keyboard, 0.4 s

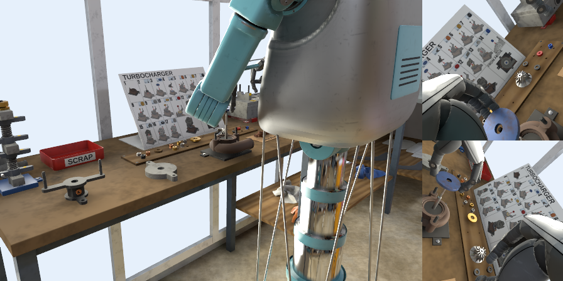R 191 204 1321, 0 100 0, -100 0 3, 11, tips 15 29 124, 15 65 125, 6 44 75. L 52 239 1163, 3 100 0, 47 -1 -88, 50, tips 15 -13 124, 24 -79 126, 6 -78 125. Base. Camera 406, 0 30 95, 100 0 0

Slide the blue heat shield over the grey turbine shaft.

L> a1 f43 x15
